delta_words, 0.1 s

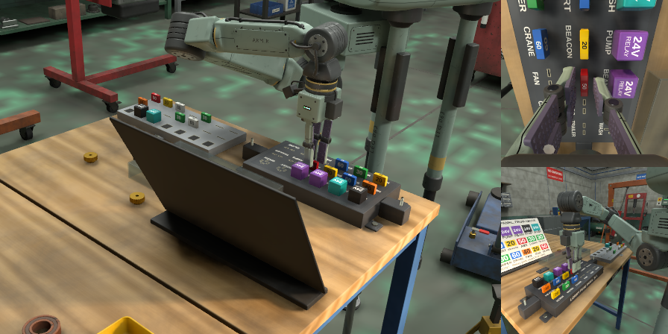R 163 558 1125, 0 100 0, -63 0 -78, 21. Base. Camera 1487, 3 47 88, 100 -5 0

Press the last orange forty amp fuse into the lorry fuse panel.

R left 18 up 23 away 15 B500500500
